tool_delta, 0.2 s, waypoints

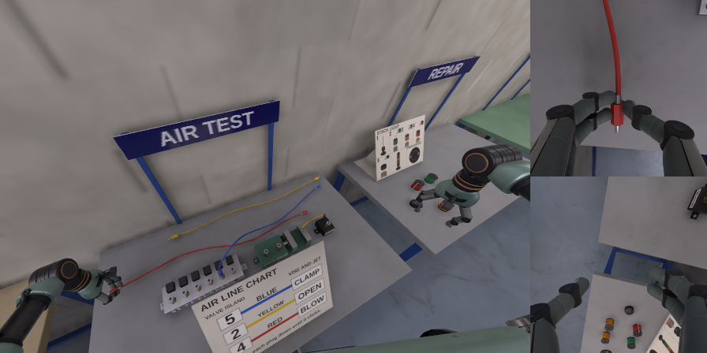R 546 532 338, 8 100 0, -67 5 74, 69, tips 0 -44 146, 12 42 147, -12 42 147. L -551 800 186, 10 99 9, 45 3 -89, 8, tips 0 12 144, 12 -11 146, -12 -14 146. Base. Camera 859, 0 72 69, 100 0 0

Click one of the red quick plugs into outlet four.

R500499500500500500499t500500500i500500500m500500500 L555517485508535493492t500473484i500522489m500523489 B500501500
